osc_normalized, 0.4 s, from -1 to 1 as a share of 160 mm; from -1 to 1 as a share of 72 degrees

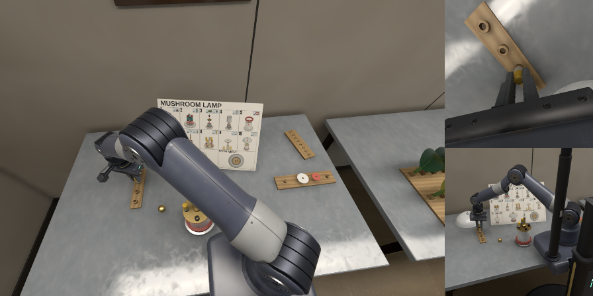R 431 455 47, 0 0 -100, 34 94 0, 14. Base. Head -7 53. Camera 15 146 749, 60 -7 -80, -12 -99 0

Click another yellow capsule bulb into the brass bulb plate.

[0.000, 0.000, 0.249, 0.000, 0.000, 0.000, 0.99, 0.000, 0.000, 0.000, 0.000, 0.000]
